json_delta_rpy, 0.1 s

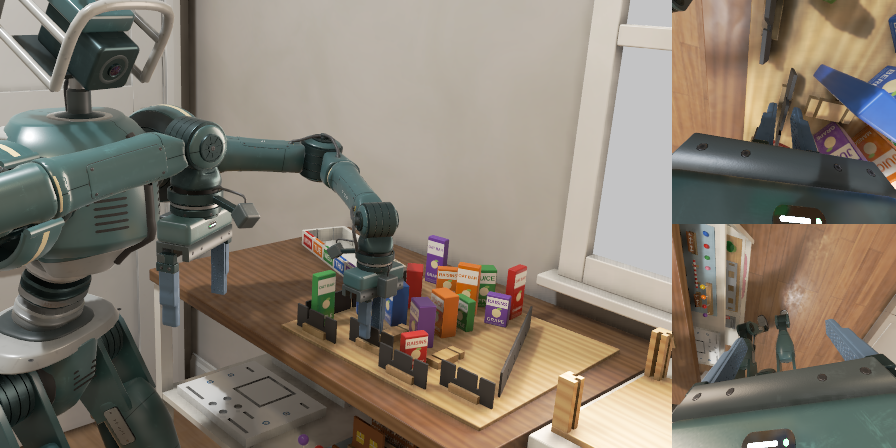R 364 -202 243, 0 0 -100, 0 -100 0, 110. L 473 227 48, 1 0 -100, 44 90 1, 21. Base. Camera 866 -1038 647, -33 90 -29, 93 36 4

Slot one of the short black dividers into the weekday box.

{"left": {"grip": 0.00}}
